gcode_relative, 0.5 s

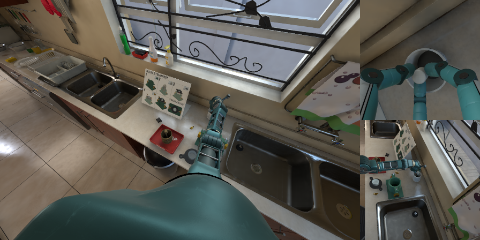R 776 35 120, 48 2 -88, -80 -39 -45, 16, tips 0 -16 152, 14 8 153, -14 8 152. Base. Camera 99 30 799, 55 24 -80, 40 -92 0

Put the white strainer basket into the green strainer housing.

G91 G1 X-61.5 Y-14.2 Z71.0 A0.0 B1.6 C-1.2 S0.7
M100 (thumb) 0.0 3.5 -2.6
M100 (index) -4.1 -2.6 -4.8
M100 (middle) 4.9 -2.5 -4.3
